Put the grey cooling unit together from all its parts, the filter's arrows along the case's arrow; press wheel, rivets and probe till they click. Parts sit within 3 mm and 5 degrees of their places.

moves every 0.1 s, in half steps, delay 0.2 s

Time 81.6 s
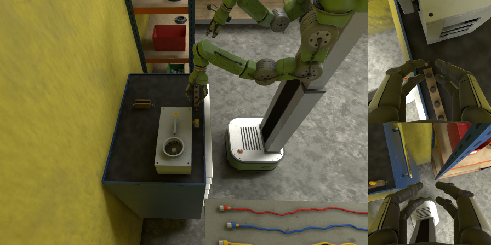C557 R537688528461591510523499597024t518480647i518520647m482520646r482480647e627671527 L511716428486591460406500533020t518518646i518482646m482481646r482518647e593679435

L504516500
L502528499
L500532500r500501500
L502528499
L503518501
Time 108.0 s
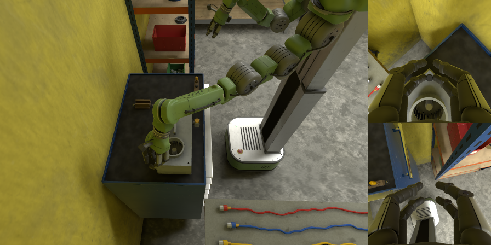C557 R537688528461591510523499597024t518480647i518520647m482520646r482480647e627672527 L466697335470591471431500572012t518514646i518486647m482486647r482514647e554642390

L503496505r500494498
hold
L503496505
hold
Lr500494497
hold
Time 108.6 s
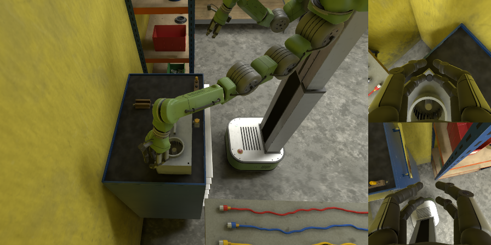C557 R537688528461591510523499597024t518480647i518520647m482520646r482480647e627672527 L466696335469591471431500572012t518514646i518486647m482486647r482514647e554643390

L505498502501500502500
L507500501502500504500
L507504501505500504500
L505506502r500494498
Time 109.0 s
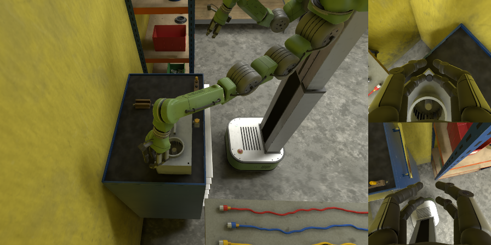C557 R537688528461591510523499597024t518480647i518520647m482520646r482480647e627672527 L467696335469591471431499572012t518514646i518486647m482486647r482514646e554643390

L503508501501500502500
L504512503
L502512504
L502512504
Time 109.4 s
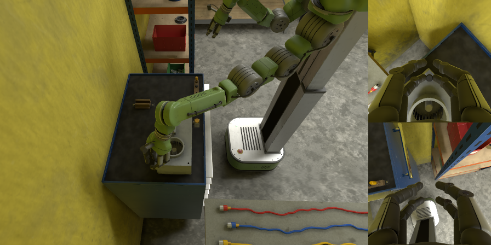C557 R537687528461591510523499597024t518480647i518520647m482520646r482480647e627672527 L467699335467591473431497572012t518514646i518486647m482486647r482514646e555645390

L504508503
hold
L504498503r500494499
hold
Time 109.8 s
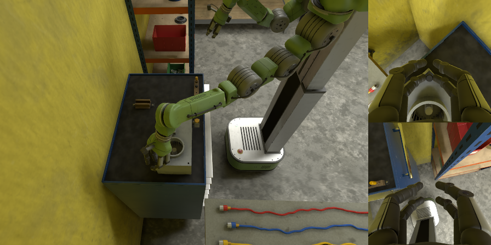C557 R537688528461591510523499597024t518480647i518520647m482520646r482480647e627672527 L467701335467591473431497572012t518514646i518486647m482486647r482514646e555646390

Lm500506498
hold
Lt500503500i500496500m500502498r500497498
Lt500507500i500493500m500498498r500502498
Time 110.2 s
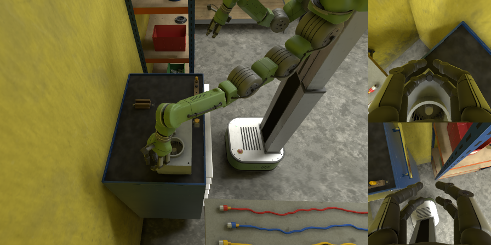C557 R537688528461591510523499597024t518480647i518520647m482520646r482480647e627672527 L467701335467591473431497572012t518514646i518486647m482486647r482514647e555646390

Lt500506500m500497499r500503498
Lm500497499r500504499
Lm500496501r500504500
Lm500496501r500504501
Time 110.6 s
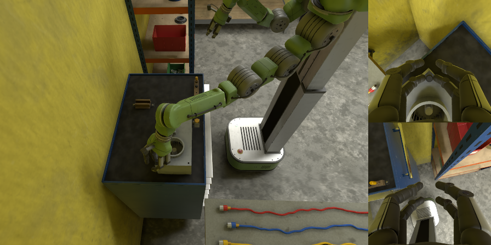C557 R537688528461591510523499597024t518480647i518520647m482520646r482480647e627672527 L467701335467591473431497572024t518520646i518480647m482484645r482516645e555646390

L504496503
hold
L504496503
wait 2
L502494504i500501500
L503484505t500495500i500505500m500504500r500496500
L503474505
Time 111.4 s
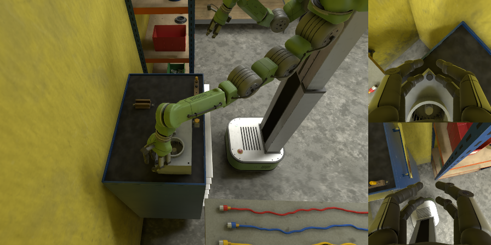C557 R537688528461591510523499597024t518480647i518520647m482520646r482480647e627672527 L467701335467591473431497572025t518520646i518479647m482480646r482520646e555646390

L503476505t500495500i500505500
L504484503t500495500i500505500m500504500r500496500
L504494503t500495500i500505500r500496500
Lt500495500i500505500m500504500
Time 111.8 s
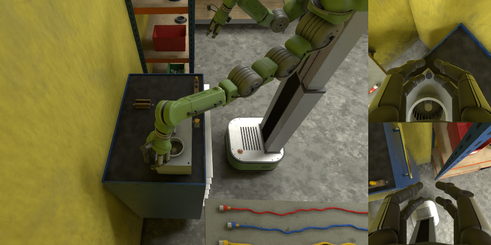C557 R537688528461591510523499597024t518480647i518520647m482520646r482480647e627672527 L467697335467591473431497572016t518516646i518484647m482483646r482517646e555645390

L504502503t500495500i500505500m500504500r500496500
L504504503t500495500i500505500m500504500r500496500
L504506503t500495500i500505500m500504500r500496500
L504510503i500505500m500504500r500496500
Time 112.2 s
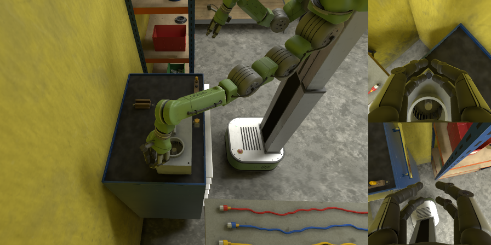C557 R537688528461591510523499597024t518480647i518520647m482520646r482480647e627672527 L467697335467591473431497572004t518509646i518490647m482487646r482513646e555645390

L502522504m500504501r500496501
L502536504m500504500r500496500
L504550503t500497499i500505498m500503499r500498499
L505566504t500495498i500507497m500506498r500495498
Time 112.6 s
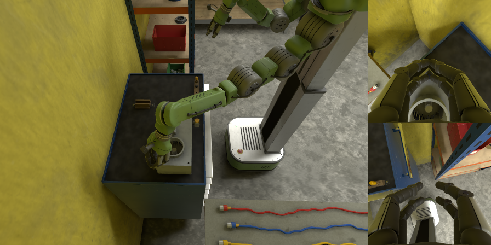C557 R537687528461591510523499597024t518480647i518520647m482520646r482480647e627672527 L467700335467590473431497572000t518506647i518493648m482490647r482509647e555646390

L505564504m500508497r500492497
Li500507497
hold
L505562504
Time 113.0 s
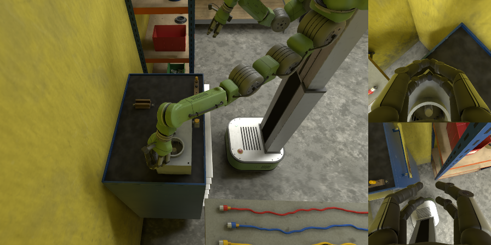C557 R538687529460591510523500597024t518480647i518520647m482520646r482480647e626672527 L467701335465589471431497572000t518506647i518493648m482488646r482513647e554646390

Lm500508499
L505554504t500496498r500492498
L505522504t500502499i500500498m500503500r500496499
L505490504t500510500i500491499m500496501r500503500
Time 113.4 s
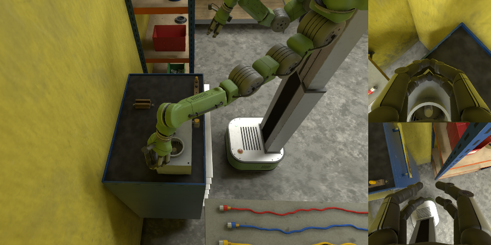C557 R538687529460591510523500597024t518480647i518520647m482520646r482480647e626672527 L467701335466589472431496573000t518506647i518493647m482488645r482513646e554646390

L503470505t500514500i500486500m500492501r500507500
L506454511t500512500m500492500r500507500
L514450526498498501500i500492500m500495500
L523458547498496501500t500502500i500497500
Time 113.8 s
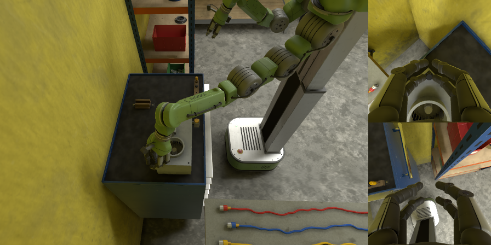C557 R536688528461592510523499597024t518480647i518520647m482520646r482480647e626672527 L467700335468591473431497572011t518514647i518487646m482484646r482515646e555645390

L529470571500494500500
L533480589502492499500
L536488599501488497500
L538494607501488497500
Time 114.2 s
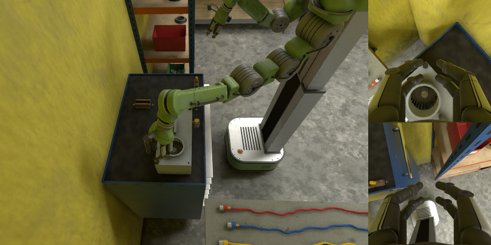C557 R537687528461591510523499597024t518480647i518520647m482520646r482480647e627672527 L470691344468590472429497571025t518521647i518480647m482479646r482520647e558650395

L540498610501488497500
L541500612501488497500
L541502612501486497500
L541506612501488497500
